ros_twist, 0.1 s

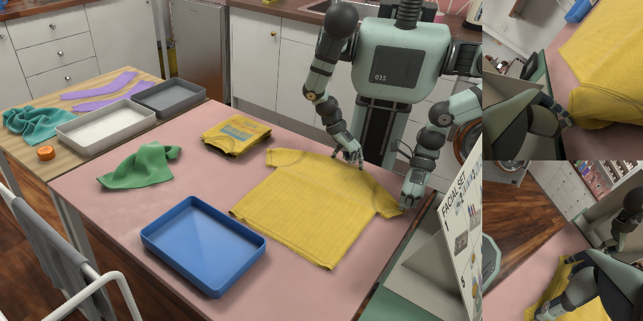R 310 -81 812, 0 0 -100, 35 94 0, 61, tips 12 -10 103, 13 89 103, 6 37 62, -8 34 55. L 484 91 823, 0 0 -100, -99 14 0, 0, tips 13 -33 103, 14 -45 104, 6 -38 53, -8 -36 47. Base. Camera 1346 -63 1534, -75 -28 -59, -35 94 0

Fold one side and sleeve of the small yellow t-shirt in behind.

right_twist: {linear: {x: -0.024, y: 0.011, z: -0.005}, angular: {x: 0.00, y: 0.00, z: 0.00}}
right_gripper: {position: 0.061}
right_thumb: {thumb_x: 0.000, thumb_y: 0.000, thumb_z: 0.000}
right_index: {index_x: 0.000, index_y: 0.000, index_z: 0.000}
right_middle: {middle_x: 0.000, middle_y: 0.000, middle_z: 0.000}
right_ring: {ring_x: 0.000, ring_y: 0.000, ring_z: 0.000}
left_twist: {linear: {x: -0.010, y: 0.006, z: -0.005}, angular: {x: 0.00, y: 0.00, z: 0.00}}
left_gripper: {position: 0.000}
left_thumb: {thumb_x: 0.000, thumb_y: 0.000, thumb_z: 0.000}
left_index: {index_x: 0.000, index_y: 0.000, index_z: 0.000}
left_middle: {middle_x: 0.000, middle_y: 0.000, middle_z: 0.000}
left_ring: {ring_x: 0.000, ring_y: 0.000, ring_z: 0.000}
cmd_vel: {linear: {x: 0.000, y: 0.000}, angular: {z: 0.00}}
